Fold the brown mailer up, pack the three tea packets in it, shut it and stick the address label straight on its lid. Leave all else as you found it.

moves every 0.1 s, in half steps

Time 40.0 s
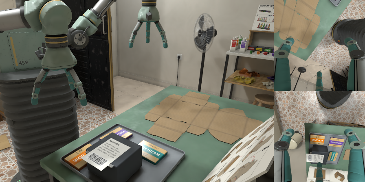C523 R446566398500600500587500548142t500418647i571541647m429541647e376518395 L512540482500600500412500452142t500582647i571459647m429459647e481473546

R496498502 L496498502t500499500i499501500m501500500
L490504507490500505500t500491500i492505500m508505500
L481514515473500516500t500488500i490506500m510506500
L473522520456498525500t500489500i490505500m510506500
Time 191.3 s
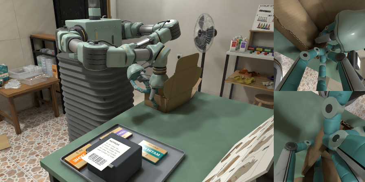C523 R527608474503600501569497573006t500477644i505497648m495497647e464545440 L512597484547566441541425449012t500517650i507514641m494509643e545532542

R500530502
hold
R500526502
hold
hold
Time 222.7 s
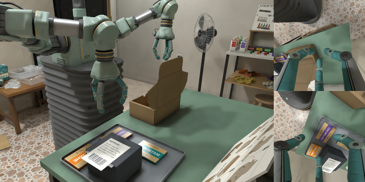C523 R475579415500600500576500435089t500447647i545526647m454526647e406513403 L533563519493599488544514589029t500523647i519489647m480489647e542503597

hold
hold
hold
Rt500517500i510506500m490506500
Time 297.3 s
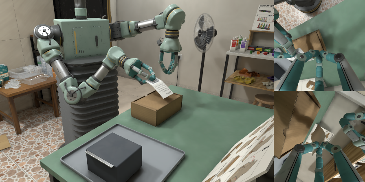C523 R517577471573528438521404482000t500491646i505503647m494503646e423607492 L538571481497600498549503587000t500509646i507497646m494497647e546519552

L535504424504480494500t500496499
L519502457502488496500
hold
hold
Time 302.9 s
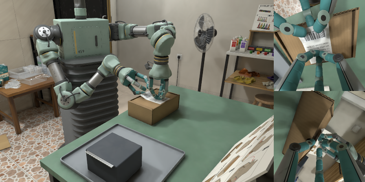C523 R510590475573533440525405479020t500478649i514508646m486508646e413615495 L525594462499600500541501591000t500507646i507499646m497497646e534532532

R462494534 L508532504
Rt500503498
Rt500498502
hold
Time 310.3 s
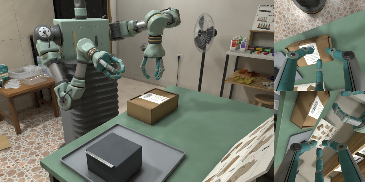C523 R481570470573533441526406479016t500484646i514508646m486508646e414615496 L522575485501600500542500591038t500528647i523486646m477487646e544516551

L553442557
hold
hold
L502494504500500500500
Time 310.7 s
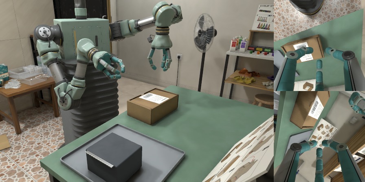C523 R481570470573533441526406479016t500484646i514508646m486508646e414615496 L528568492500600500543500591040t500528647i524486647m476486646e547513559

hold
hold
hold
hold
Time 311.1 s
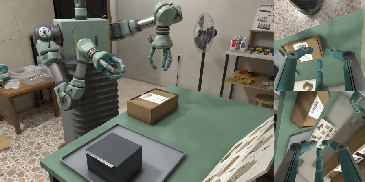C523 R481570470573533441526406479016t500484646i514508646m486508646e414615496 L529568492500600500542500591040t500528647i524486647m476486646e547513560

hold
hold
L496496500
hold
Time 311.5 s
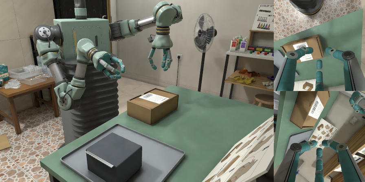C523 R481570470573533441526406479016t500484646i514508646m486508646e414615496 L529568492500600500542500591040t500528647i524486647m476486646e547513560

hold
hold
hold
hold
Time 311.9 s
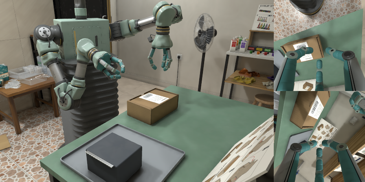C523 R481570470573533441526406479016t500484646i514508646m486508646e414615496 L529568492500600500542500591040t500528647i524486647m476486646e547513560

done
